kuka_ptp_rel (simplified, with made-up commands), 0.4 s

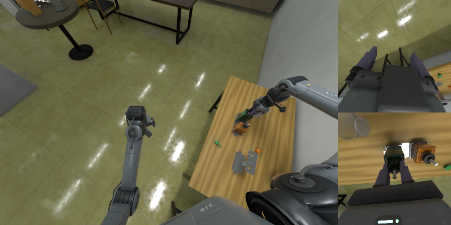R joints 17 89 -46 78 -62 5 36, 305 -679 868, 0 0 -100, -69 72 0, 30. L joints 17 -7 -28 97 5 -115 24, 462 31 908, 0 0 -100, 0 -100 0, 94. Torso joints 461. Camera 216 -23 1571, 39 -16 -91, -38 -92 0

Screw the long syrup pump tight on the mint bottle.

R: PTP_REL {A1 -0.60, A2 -0.08, A3 0.85, A4 -0.19, A5 -0.32, A6 -0.01, A7 42.65}
R: GRIP(21.1)
